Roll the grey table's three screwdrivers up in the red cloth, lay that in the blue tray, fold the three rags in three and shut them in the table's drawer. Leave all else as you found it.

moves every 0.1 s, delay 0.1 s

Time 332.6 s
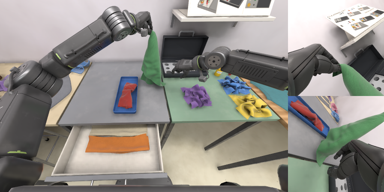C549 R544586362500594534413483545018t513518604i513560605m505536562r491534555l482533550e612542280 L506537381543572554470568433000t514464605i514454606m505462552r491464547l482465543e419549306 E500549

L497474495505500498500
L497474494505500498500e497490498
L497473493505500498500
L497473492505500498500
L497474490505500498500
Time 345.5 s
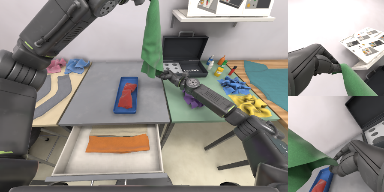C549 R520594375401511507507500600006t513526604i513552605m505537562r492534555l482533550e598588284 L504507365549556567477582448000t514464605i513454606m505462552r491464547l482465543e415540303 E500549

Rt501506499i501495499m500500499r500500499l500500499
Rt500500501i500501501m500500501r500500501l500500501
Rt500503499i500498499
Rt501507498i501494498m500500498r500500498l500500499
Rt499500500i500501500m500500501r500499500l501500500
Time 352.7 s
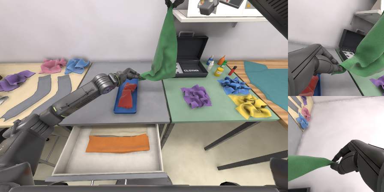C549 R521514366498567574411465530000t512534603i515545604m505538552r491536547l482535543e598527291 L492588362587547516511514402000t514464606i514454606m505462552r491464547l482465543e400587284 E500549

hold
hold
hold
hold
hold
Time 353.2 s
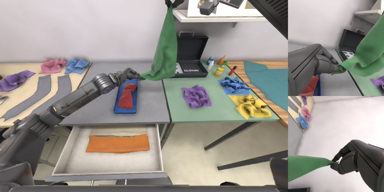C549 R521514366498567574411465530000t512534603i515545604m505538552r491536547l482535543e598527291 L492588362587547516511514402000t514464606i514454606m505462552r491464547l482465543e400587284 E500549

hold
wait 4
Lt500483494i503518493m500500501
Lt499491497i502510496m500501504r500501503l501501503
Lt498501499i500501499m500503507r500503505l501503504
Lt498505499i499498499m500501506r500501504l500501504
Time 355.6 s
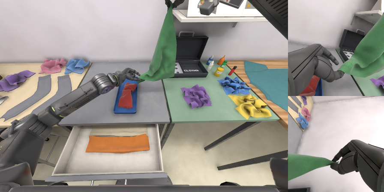C549 R521514366498567574411465530000t512534603i515545604m505538552r491536547l482535543e598527291 L491587361587547516511514402010t512477604i513445605m506464562r492466555l482467550e399586283 E500549

L480497492
L478497491t500504500i500497500
L477497490
L481497492
L488498494
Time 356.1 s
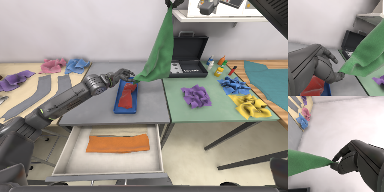C549 R521514366498567574411465530000t512534603i515545604m505538552r491536547l482535543e598527291 L483587359587547516511514402017t512481604i513440605m506464562r492466555l482467550e392583279 E500549

hold
hold
hold
L500499499
hold
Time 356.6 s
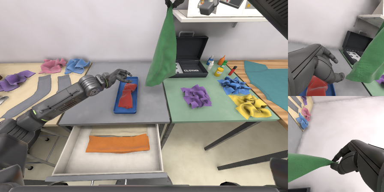C549 R521514366498567574411465530000t512534603i515545604m505538552r491536547l482535543e598527291 L480586357587547516511514402018t513482604i513440605m506464562r492466555l482467550e390582277 E500549

hold
hold
hold
hold
hold
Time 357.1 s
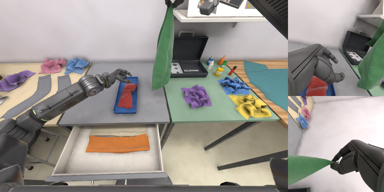C549 R521514366498567574411465530000t512534603i515545604m505538552r491536547l482535543e598527291 L480586357587547516511514402018t513482604i513440605m506464562r492466555l482467550e390582277 E500549

hold
hold
hold
hold
hold
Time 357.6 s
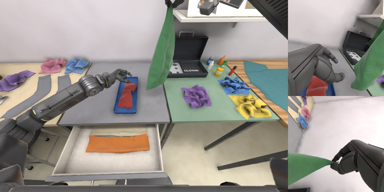C549 R521514366498567574411465530000t512534603i515545604m505538552r491536547l482535543e598527291 L480586358587547516511514402018t513482604i513440605m506464562r492466555l482467550e390582277 E500549

hold
hold
hold
hold
hold
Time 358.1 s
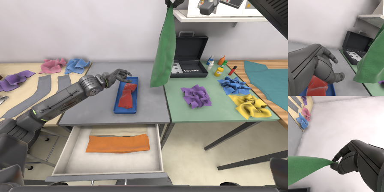C549 R521514366498567574411465530000t512534603i515545604m505538552r491536547l482535543e598527291 L480586358587547516511514402018t513482604i513440605m506464562r492466555l482467550e390582277 E500549

hold
hold
hold
hold
hold
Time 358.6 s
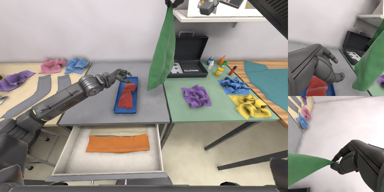C549 R521514366498567574411465530000t512534603i515545604m505538552r491536547l482535543e598527291 L480586358587547516511514402018t513482604i513440605m506464562r492466555l482467550e390582277 E500549

hold
hold
hold
hold
hold
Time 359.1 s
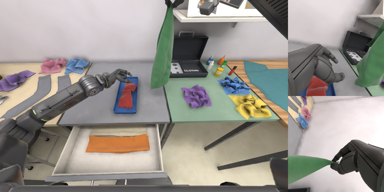C549 R521514366498567574411465530000t512534603i515545604m505538552r491536547l482535543e598527291 L480586358587547516511514402018t513482604i513440605m506464562r492466555l482467550e390582277 E500549

hold
hold
hold
hold
hold
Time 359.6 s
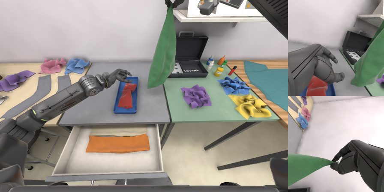C549 R521514366498567574411465530000t512534603i515545604m505538552r491536547l482535543e598527291 L480586358587547516511514402018t513482604i513440605m506464562r492466555l482467550e390582277 E500549

hold
hold
hold
hold
hold
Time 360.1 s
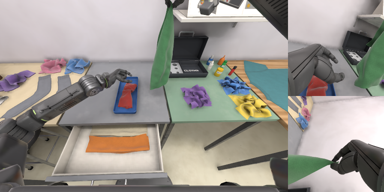C549 R521514366498567574411465530000t512534603i515545604m505538552r491536547l482535543e598527291 L480586358587547516511514402018t513482604i513440605m506464562r492466555l482467550e390582277 E500549

hold
hold
hold
hold
hold
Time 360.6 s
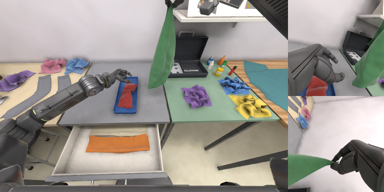C549 R521514366498567574411465530000t512534603i515545604m505538552r491536547l482535543e598527291 L480586358587547516511514402018t513482604i513440605m506464562r492466555l482467550e390582277 E500549

hold
hold
hold
hold
hold
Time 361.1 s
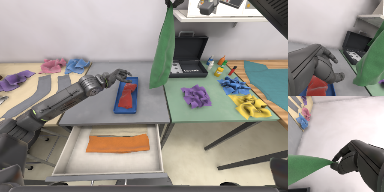C549 R521514366498567574411465530000t512534603i515545604m505538552r491536547l482535543e598527291 L480586358587547516511514402018t513482604i513440605m506464562r492466555l482467550e390582277 E500549

hold
hold
hold
hold
hold
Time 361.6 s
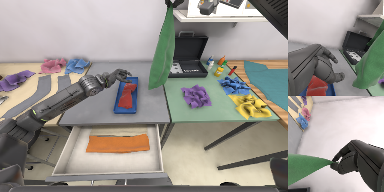C549 R521514366498567574411465530000t512534603i515545604m505538552r491536547l482535543e598527291 L480586358587547516511514402018t513482604i513440605m506464562r492466555l482467550e390582277 E500549

hold
hold
hold
hold
hold
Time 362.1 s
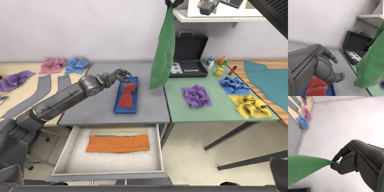C549 R521514366498567574411465530000t512534603i515545604m505538552r491536547l482535543e598527291 L480586358587547516511514402018t513482604i513440605m506464562r492466555l482467550e390582277 E500549

hold
hold
hold
hold
hold
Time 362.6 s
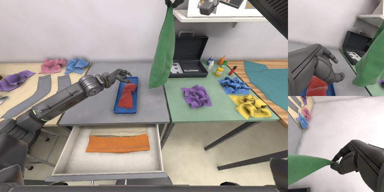C549 R521514366498567574411465530000t512534603i515545604m505538552r491536547l482535543e598527291 L480586358587547516511514402018t513482604i513440605m506464562r492466555l482467550e390582277 E500549

hold
hold
hold
hold
hold
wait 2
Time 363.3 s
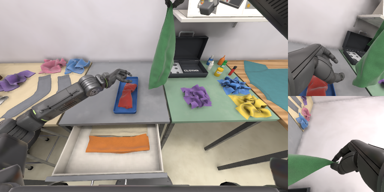C549 R521514366498567574411465530000t512534603i515545604m505538552r491536547l482535543e598527291 L480586358587547516511514402018t513482604i513440605m506464562r492466555l482467550e390582277 E500549

hold
hold
hold
hold
hold
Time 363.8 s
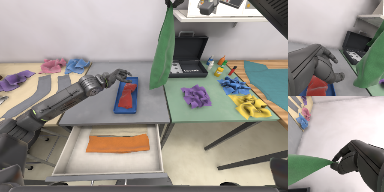C549 R521514366498567574411465530000t512534603i515545604m505538552r491536547l482535543e598527291 L480586358587547516511514402018t513482604i513440605m506464562r492466555l482467550e390582277 E500549

L501498500
L506490506499501498500t500497500i500503500
L512481512498503497500t501492499i501508498m500500498r500500499l500500499
L518473518497504495500t500497500i500503500m499500500r500501500l500501500
L522469521496505495500t501492498i501508498m500500498r500500498l500500498
L523468522496505494500t499503501i499496501m500500501r500500501l500500501
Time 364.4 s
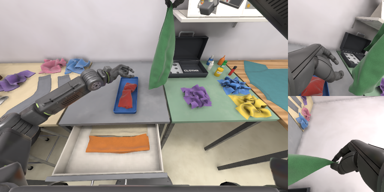C549 R521514366499567574411465530000t512534603i515545604m505538552r491536547l482535543e598527291 L484581362589544512508511401011t513477604i513444605m505464561r492466555l482467550e392580281 E500549

L523469522495505494500i499497501
L522472521495505494500i499495501
L522475519496505494500
L521478518496504494500
L520481516497504494500
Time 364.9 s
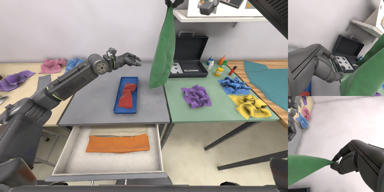C549 R521514365499567574411465530000t512534603i515545604m505538552r491536547l482535543e598527291 L493569370593537502501504400015t512480605i513442605m505464562r492466556l482467550e401574292 E500549

L518484515497503495500
L515488512497503496500e519493514
L510492508
hold
hold
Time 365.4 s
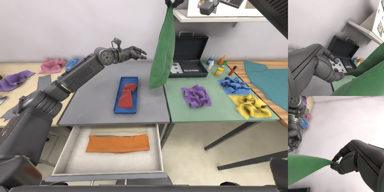C549 R521514365498567574411465530000t512534603i515545604m505538552r491536547l482535543e597527291 L499564376595531497497500400015t512480605i513442605m505464562r492466556l482467550e409571298 E500549

L500498499
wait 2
L507501500500503500500
L514503501500507500500
L520505502500510500500
L522506503500511500500
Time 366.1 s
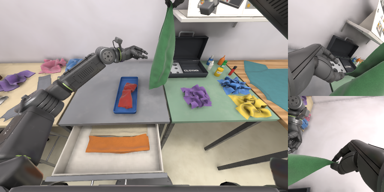C549 R521514365498567574411465530000t512534603i515545604m505538552r491536547l482535543e598527291 L501564376595531494494500400015t512480605i513442605m505464562r492466556l482467550e412571300 E500549

L522507502500511500500
L522506502500511499500
L521506500
L519505498
L517505496
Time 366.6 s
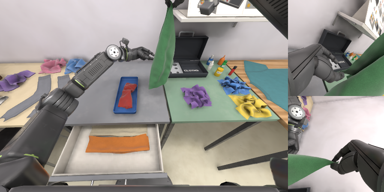C549 R521514365498567574411465530000t512534603i515545604m505538552r491536547l482535543e597527291 L510566377593531480479500402015t512480605i513442605m505464562r492466556l482467550e422574303 E500549

L515505495501501500500
L513504495
L511503495
L508502496500500500500
hold
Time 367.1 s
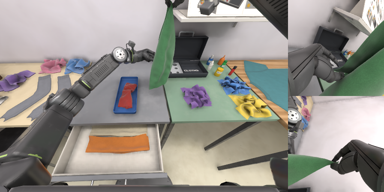C549 R521514365498567574411465530000t512534603i515545604m505538552r491536547l482535543e597527291 L516569376593531478477500403015t512480605i513442605m505464562r492466556l482467550e426575304 E500549

hold
hold
L499499498
hold
hold
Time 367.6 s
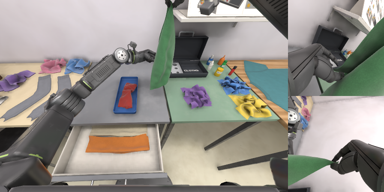C549 R521514365498567574411465530000t512534603i515545604m505538552r491536547l482535543e597527291 L517569375593531478477500403015t512480605i513442605m505464562r492466556l482467550e427575304 E500549

hold
Lt500499500
Lt501494499i501504499r500500499l500500499
Lt500496500i500502500
hold
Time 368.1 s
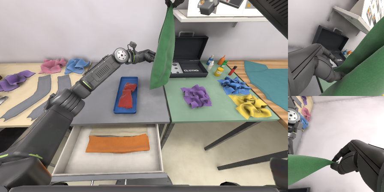C549 R521514365498567574411465530000t512534603i515545604m505538552r491536547l482535543e597527291 L517569375593531478477500403013t513479604i513442605m505464562r492466556l482467550e426575304 E500549

Lt500494499i500506499m500500499r500500499
Lt500501500i500501500m500500501r500500501l500500501
Lt501495499i501505499m500499500r500501500l501500500
Lt500502501i500499501m500500501r500500501l500500501
Lt500497500i500502500m500500499r500500499l501500500
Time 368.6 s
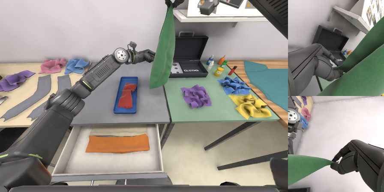C549 R521514365498567574411465530000t512534603i515545604m505538552r491536547l482535543e597527291 L517569375593531478477500403006t513474604i513447605m505463562r492466555l482467550e426575304 E500549

L500498498t499500501i499499501m499500500r500500501
Lt500497499i500502499r499500500
Lt501492498i501508498m500500499r500500499l500500499
Lt500501500i500501500m500500501r500499500l499500500
Lt500500501i500500501r501500500
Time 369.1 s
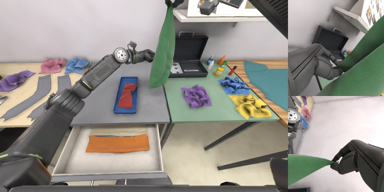C549 R521514365498567574411465530000t512534603i515545604m505538552r491536547l482535543e597527291 L517569375593531478477500403000t513469603i514451604m505464561r491466555l482467550e426575304 E500549

Lt499502501i499498501m500500501r500500501
Lt501494498i501505498m500500499r500500499l501500499
Lt500498500i500502500m500500499r499500500l501500500
L499499498t501494498i501505498m500500499r500500499l501500499
Lt499501501i499498501m500500501r500500501l500500501
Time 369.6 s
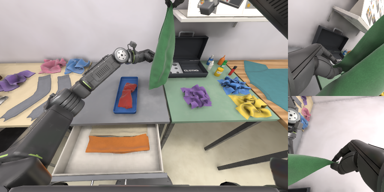C549 R521514365498567574411465530000t512534603i515545604m505538552r491536547l482535543e597527291 L517569375593531478477500403000t513468604i514452604m505464562r492466555l482467549e426575304 E500549

Li500499500
Lt500496499i500504499m500500499r500500499l500500499
Lt501489496i502511496m500500497r500500497
Lt501487495i502512496l501500498
Lt500501500i500497501m500500501r500500501l500500501
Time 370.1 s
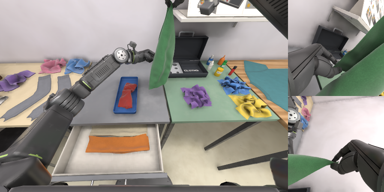C549 R521514365498567574411465530000t512534603i515545604m505538552r491536547l482535543e597527291 L517569375593531478477500403000t513467604i514454604m505464560r492466554l482467549e426575304 E500549

Lt500495499i500502500m500500501r500500501l500500501
Lt501490496i501508497m500500499r500499499l500499499
Lt501487495i502511495m500500497r500500498
Li502512495r500500498
L500499498m500500497r500500498l501500498
Lr500500498
Lm500500497r500500498l500500498
Lr500500498l500500498
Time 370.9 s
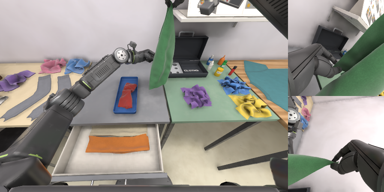C549 R521514365498567574411465530000t512534603i515545604m505538552r491536547l482535543e597527291 L517569375593531478477500403000t513466603i514453604m505463557r492466551l483466546e426575304 E500549

Lm500500498r500500498
Lm500500498r500500498l500500498
Lr500499498
Lm500499498l500499499
R500499499500500499500 L498498498501500501500l500499499
R503496498500499498500 L493494497504500505500r499499499
R506494497500497497500 L488489496508500509500
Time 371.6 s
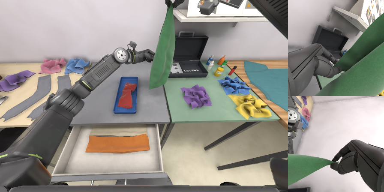C549 R522514365499567574411465530000t512534603i515545604m505538552r491536547l482535543e597527291 L517569375593531479477500403000t513466603i514453604m505462553r492465548l482466543e426575304 E500549

R509492496500496497500 L484485495511500512500
R510491496500496496500 L481482494513500513500
R511492496500496496500 L481481493514501514500r500499500
R511493496500496495500 L480480493515501515500e482476499
R511495496500496495500 L480479493516501516500
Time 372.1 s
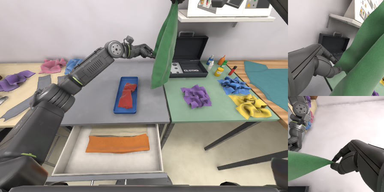C549 R525511365498567574408470525000t512534603i515545604m505538552r491536547l482535543e598526290 L510563373586549485476512404000t513466603i514453604m505462553r491464547l482465543e420569304 E500549

R511496497500496495500 L480478492516501517500
R512498497500496495500 L479478492516501517500
R512499497500495495500 L479477492517501518500
R512500496500495495500 L479477491517501518500
R511501496500495494500 L480476491518501518500
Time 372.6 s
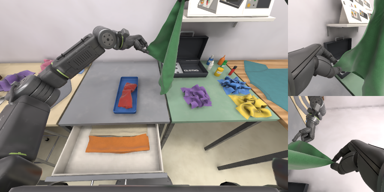C549 R530510364498567574405476519000t512534603i515545604m505538552r491536547l482535543e600526289 L502555371571570498470527408000t513466603i514453604m505462553r491464547l482465543e413559303 E500549

R510502497500495494500 L481476490518501518500
R509503497500495494500 L481477490518501518500
R509504497500495494500 L482477490518500519500
R508506497500495494500e503502498 L483477490517500519500
R507509497500495494500e504502497 L484477490517500519500
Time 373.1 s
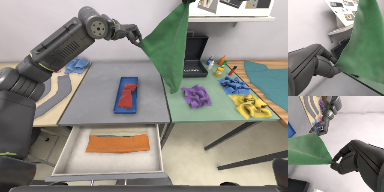C549 R534511363498567574402484512000t512534603i515545604m505538552r491536547l482535543e601527288 L494547368551584517461540417000t513466603i514453604m505462553r491464547l482465543e407550300 E500549

R506511498500495495500 L485478490517501518500
R505513498500495495500 L486479490518501518500
R504514498500495495500 L487480490517501518500
R502515498500496494500 L489480490517501518500
R501515497500496495500 L491481490516501517500
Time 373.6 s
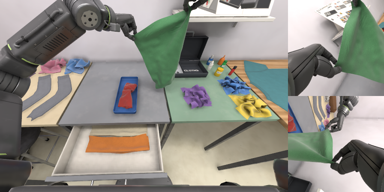C549 R537516363498567574401491505000t512534603i515545604m505538552r491536547l482535543e603529287 L487539366528588538449547428000t513466603i514453604m505462553r491464547l482465543e404543297 E500549

R500515497500496495500 L492482490516501516500
R499515497500496495500 L493483490515500516500e496485494
R499515498500496495500 L493484491515500515500
R498516498500496495500 L494484491514500515500
R498516498500496496500 L495485492514501514500
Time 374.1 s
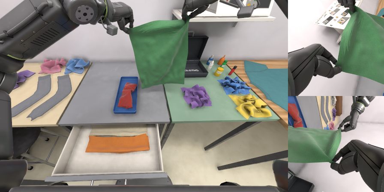C549 R537522362499567574400499500000t512534603i515545604m505538552r491536547l482535543e604531287 L483531363509582557437549439000t513466603i514453604m505462553r491464547l482465543e402537295 E500549

R498514498500496496500 L496487493512501513500
R498509499 L497491494508500509500
R499505499
hold
hold
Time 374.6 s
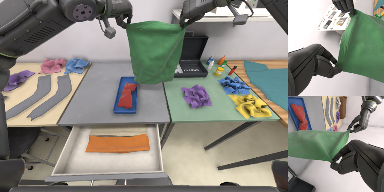C549 R536527362499567574400503496000t512534603i515545604m505538552r491536547l482535543e604533287 L482527361499575567430547446000t513466603i514453604m505462553r491464547l482465543e401533294 E500549

hold
hold
hold
hold
hold
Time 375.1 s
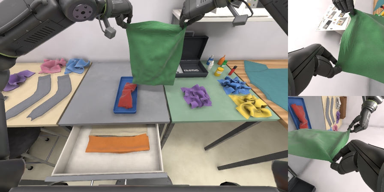C549 R536527362499567574400503496000t512534603i515545604m505538552r491536547l482535543e604533287 L482527361498575567430547446000t513466603i514453604m505462553r491464547l482465543e401533294 E500549

hold
hold
hold
hold
hold
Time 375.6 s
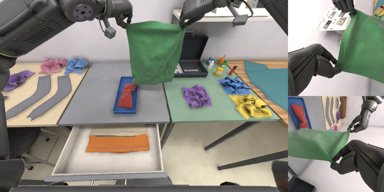C549 R536527362499567574400503496000t512534603i515545604m505538552r491536547l482535543e604533287 L482527361498575567430547446000t513466603i514453604m505462553r491464547l482465543e401533294 E500549

hold
hold
hold
hold
hold
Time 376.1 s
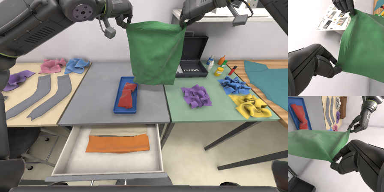C549 R536527362499567574400503496000t512534603i515545604m505538552r491536547l482535543e604533287 L482527361498575567430547446000t513466603i514453604m505462553r491464547l482465543e401533294 E500549

hold
hold
hold
hold
hold
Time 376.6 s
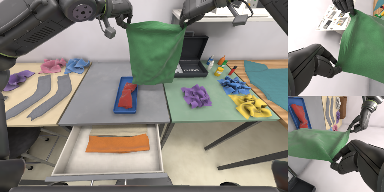C549 R536527362499567574400503496000t512534603i515545604m505538552r491536547l482535543e604533287 L482527361498575567430547446000t513466603i514453604m505462553r491464547l482465543e401533294 E500549

hold
hold
hold
hold
hold
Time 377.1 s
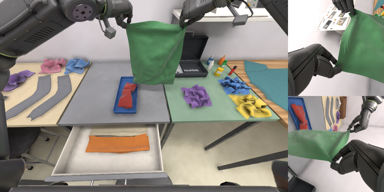C549 R536527362499567574400503496000t512534603i515545604m505538552r491536547l482535543e604533287 L482527361498575567430547446000t513466603i514453604m505462553r491464547l482465543e401533294 E500549

hold
hold
hold
hold
hold
